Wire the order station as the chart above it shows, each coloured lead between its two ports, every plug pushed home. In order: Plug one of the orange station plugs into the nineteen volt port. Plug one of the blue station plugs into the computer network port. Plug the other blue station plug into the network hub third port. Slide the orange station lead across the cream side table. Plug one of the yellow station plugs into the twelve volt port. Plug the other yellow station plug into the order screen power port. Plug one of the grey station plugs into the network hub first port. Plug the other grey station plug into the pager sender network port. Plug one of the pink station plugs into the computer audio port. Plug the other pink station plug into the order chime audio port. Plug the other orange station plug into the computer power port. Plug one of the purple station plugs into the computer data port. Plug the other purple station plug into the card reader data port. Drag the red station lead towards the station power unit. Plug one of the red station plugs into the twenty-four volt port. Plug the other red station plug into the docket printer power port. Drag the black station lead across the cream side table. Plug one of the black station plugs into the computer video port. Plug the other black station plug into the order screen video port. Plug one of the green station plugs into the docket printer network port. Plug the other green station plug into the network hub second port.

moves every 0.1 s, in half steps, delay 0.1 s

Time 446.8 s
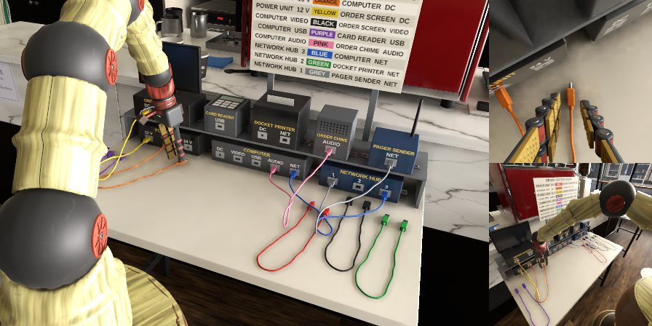C531 R451664533513598512567500426025e442533439

hold
hold
R500496497
R500498497500500500482
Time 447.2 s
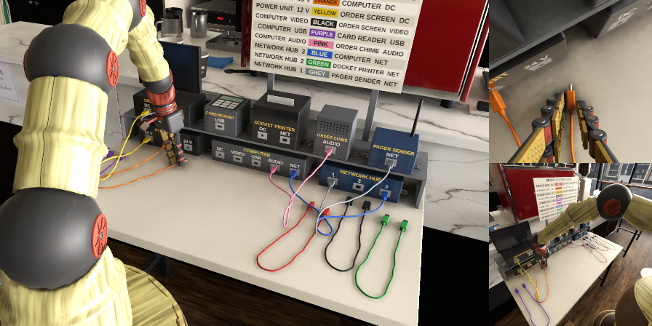C531 R451668533513598512567500426018e442535440

hold
hold
hold
hold
hold
